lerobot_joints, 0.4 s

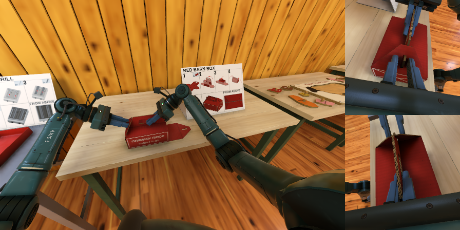R joints 50 11 -22 76 73 -93 126, 557 -38 910, 3 77 -64, 100 -4 0, 4. L joints 51 18 -23 73 -94 90 -60, 563 67 923, 1 -85 -53, -100 -1 -1, 19. Torso joints 319. Base. Camera 113 -24 1263, 78 -22 -59, -27 -96 0
{"right_j1.pos": 49.9, "right_j2.pos": 11.4, "right_j3.pos": -21.7, "right_j4.pos": 75.6, "right_j5.pos": 73.1, "right_j6.pos": -93.2, "right_j7.pos": 126.1, "right_grip.pos": 4, "left_j1.pos": 50.7, "left_j2.pos": 17.6, "left_j3.pos": -23.0, "left_j4.pos": 72.7, "left_j5.pos": -94.4, "left_j6.pos": 89.7, "left_j7.pos": -59.7, "left_grip.pos": 17, "t1.pos": 319.1, "forward.pos": 0.0, "left.pos": 0.0, "turn_left.pos": 0.0}

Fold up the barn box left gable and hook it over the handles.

{"right_j1.pos": 49.8, "right_j2.pos": 11.2, "right_j3.pos": -22.0, "right_j4.pos": 75.8, "right_j5.pos": 72.8, "right_j6.pos": -93.0, "right_j7.pos": 126.5, "right_grip.pos": 5, "left_j1.pos": 51.2, "left_j2.pos": 18.2, "left_j3.pos": -22.5, "left_j4.pos": 73.3, "left_j5.pos": -93.3, "left_j6.pos": 90.4, "left_j7.pos": -58.9, "left_grip.pos": 17, "t1.pos": 318.8, "forward.pos": 0.1, "left.pos": 0.0, "turn_left.pos": 0.0}
